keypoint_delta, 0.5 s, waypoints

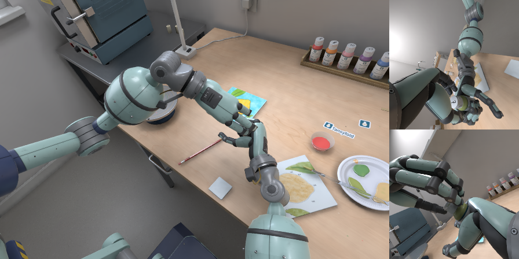R 14 483 381, -71 20 68, 61 -31 73, 12, tips 15 8 124, 20 35 73, 6 34 72, -9 30 67. L 37 424 337, 51 83 23, -56 11 82, 48, tips 15 -15 124, 24 -78 125, 7 -78 125, -10 -40 66. Camera 1354, -14 78 61, 98 18 0

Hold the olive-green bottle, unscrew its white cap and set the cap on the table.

R500497501499510496503504502t500500500i500502494m501502496r500504494 L509491526503516458458519437t500500500i500499500m500500500r500500500
